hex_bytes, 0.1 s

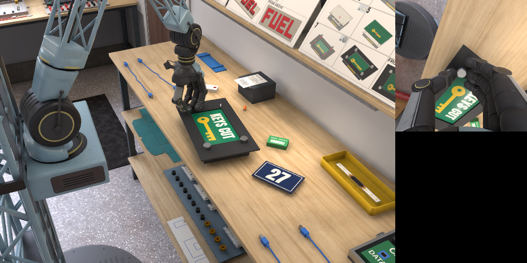R -49 789 1298, 0 100 1, 64 0 77, 20, tips 0 -21 176, 30 17 177, 0 22 178, -30 18 177. Camera 869, -1 57 82, 100 2 0

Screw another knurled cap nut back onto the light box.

80A8097FE7FE801A54F7E800800800800800800800800800800800800
